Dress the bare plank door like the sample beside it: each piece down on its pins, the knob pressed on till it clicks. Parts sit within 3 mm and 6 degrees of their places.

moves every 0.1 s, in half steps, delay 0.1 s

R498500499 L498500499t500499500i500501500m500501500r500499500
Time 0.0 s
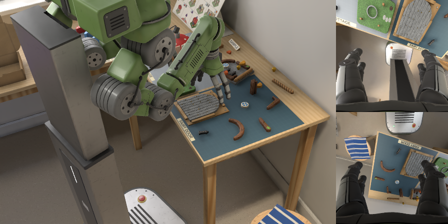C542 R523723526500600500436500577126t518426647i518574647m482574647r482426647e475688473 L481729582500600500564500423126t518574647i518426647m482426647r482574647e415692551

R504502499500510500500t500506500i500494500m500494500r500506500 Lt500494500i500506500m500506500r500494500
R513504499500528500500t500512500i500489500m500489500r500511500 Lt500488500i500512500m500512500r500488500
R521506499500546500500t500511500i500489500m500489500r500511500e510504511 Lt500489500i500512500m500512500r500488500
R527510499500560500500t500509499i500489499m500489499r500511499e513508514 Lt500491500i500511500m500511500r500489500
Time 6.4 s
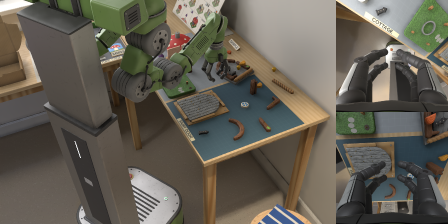C542 R535755589500600500593500536026t518479647i518520646m482520646r482480646e483707534 L453750628500600500579500439017t518517646i518483647m482483647r482517647e396713584

hold
hold
R534506490500520500500e518512509
R570514479500540500500
R594522473502552501500
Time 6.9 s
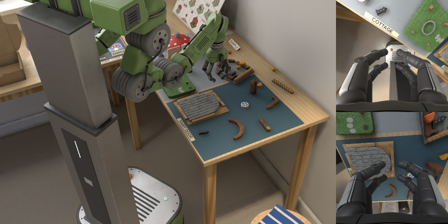C542 R538755589500600500595500531026t518479647i518520646m482520646r482480646e485708535 L453750628500600500579500439017t518517646i518483647m482483647r482517647e396714584

R605528472500558500500
R610532469501560498500
R610532469501562496500
R607532470501562496500
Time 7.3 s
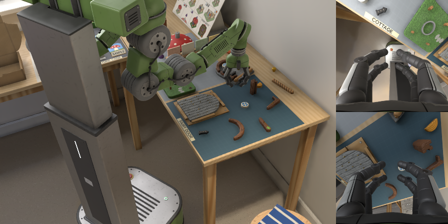C542 R563763582499600500599501484026t518479647i518520646m482520646r482480646e501708540 L453750628500600500579500439017t518517646i518483647m482483647r482517647e396714583

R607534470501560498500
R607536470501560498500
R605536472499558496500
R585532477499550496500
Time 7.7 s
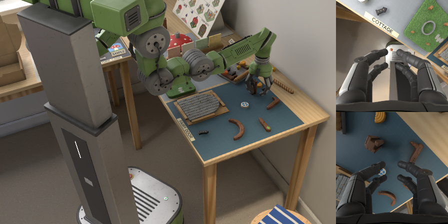C542 R583769577498600500585502447026t518479647i518520646m482520646r482480646e515705543 L453750628500600500579500439017t518517646i518483647m482483647r482517647e395714583

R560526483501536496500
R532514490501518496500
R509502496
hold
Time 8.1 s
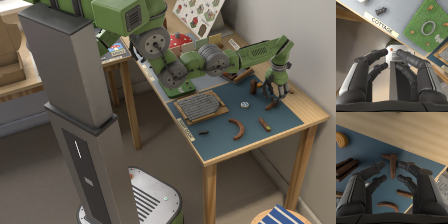C542 R597775573499600500567501426026t518479647i518520646m482520646r482480646e527702544 L453750628500600500579500439017t518517646i518483647m482483647r482517647e395714583

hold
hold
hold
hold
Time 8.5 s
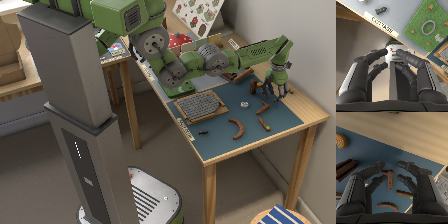C542 R597775573500600500567500426026t518479647i518520646m482520646r482480646e526703544 L453750628500600500579500439017t518517646i518483647m482483647r482517647e395714583

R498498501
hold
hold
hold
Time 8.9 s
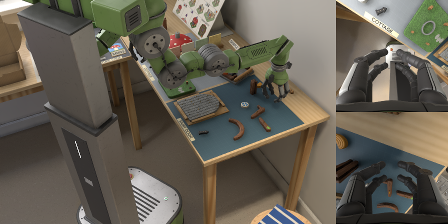C542 R597775573500600500568500426026t518479647i518520646m482520646r482480646e526703544 L453750628500600500579500439017t518517646i518483647m482483647r482517647e395714583

R474494483500504500500t500505500i500496500m500496500r500504500e473526487
R448490464500508500500e444538471
R428492450500510500500t500505500i500496500m500496500r500504500
R423496447500510500500t500505500i500496500m500496500r500504500
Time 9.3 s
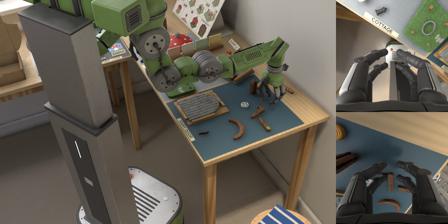C542 R588774567500600500564500423017t518484647i518517646m482517646r482483646e516709539 L453750628500600500579500439017t518517646i518483647m482483647r482517647e395713583

R434508454500508500500t500505500i500496500m500496500r500504500
R453512467499506502500t500505500i500496500m500496500r500504500
R474508483t500505500i500496500m500496500r500504500
Rt500505500i500496500m500496500r500504500
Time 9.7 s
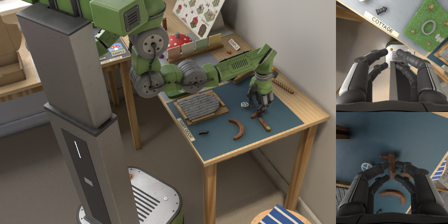C542 R578776559500600500561500420009t518489647i518513646m482513646r482487646e506712534 L453750628500600500579500439017t518517646i518483647m482483647r482517647e396714583

R498500499t500505500i500496500m500496500r500504500
Rt500505500i500496500m500496500r500504500
Ri500496500m500496500r500504500
Ri500495500m500496500r500504500
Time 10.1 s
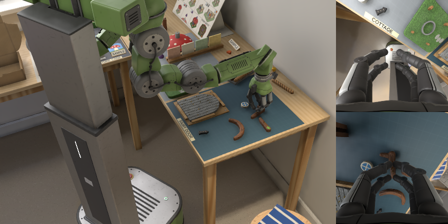C542 R578776559500600500561500420000t518495647i518509647m482508646r482492646e505712534 L453750628500600500579500439017t518517646i518483647m482483647r482517647e396714583

Ri500499500m500499500r500501500
R499498498t500510495i500487494m500488494r500512494
Rt500505498i500494497m500495498r500505498
hold
hold
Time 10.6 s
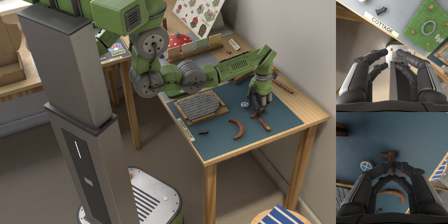C542 R578776559500600500561500420000t518496647i518508647m482506646r482494646e505712534 L453750628500600500579500439017t518517646i518483647m482483647r482517647e396714583

Ri500495498
Rt500503498
R496508499
R496518499m500496498r500504498
R496520499
R498518501i500496498
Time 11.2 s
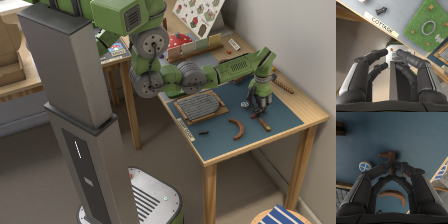C542 R578779559499600500561500421000t518495647i518508647m482506646r482494646e505713534 L453750628500600500579500439017t518517646i518483647m482483647r482517647e396714583

R499510504
R497502510
R497500520t500506497i500491496m500492496r500508496
R497500528t500507497i500490496m500490496r500510496
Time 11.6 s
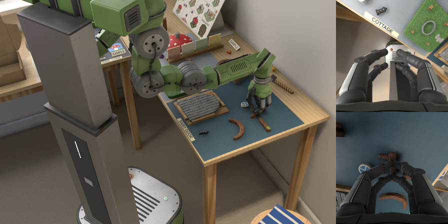C542 R578780560500600500561500420000t518495646i518508646m482506646r482494646e505714534 L453750628500600500579500439017t518517646i518483647m482483647r482517647e396714583

R498498522t500508496i500488495m500489495r500511495
R498494508t500509496i500487495m500488495r500512495
R498480499t500510496i500485494m500487494r500513494
R499466498t500511495i500484493m500486493r500514493
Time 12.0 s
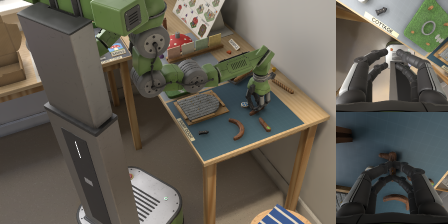C542 R578779564500600500561500421000t518496646i518507646m482506646r482494646e506713536 L453750628500600500579500439017t518517646i518483647m482483647r482517647e396714583

R496474499t500512494i500483491m500484492r500515492
Rt500513493i500482490m500483491r500517491
Rt500514493i500481490m500482491r500518491
R500498500t500515492i500480489m500481490r500519490
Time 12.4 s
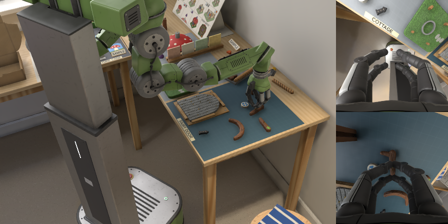C542 R577776564500600500561500420000t518496646i518507646m482505646r482495646e506711536 L453750628500600500579500439017t518517646i518483647m482483647r482517647e395714583

Ri500479489m500480489r500519489
Rt500508495i500488494m500489494r500511494
R499496498t500505496i500491495m500492495r500508495
R501494498501498498500t500495498i500501498m500502498r500497498
R500494500t500485500i500513500m500514501r500486501
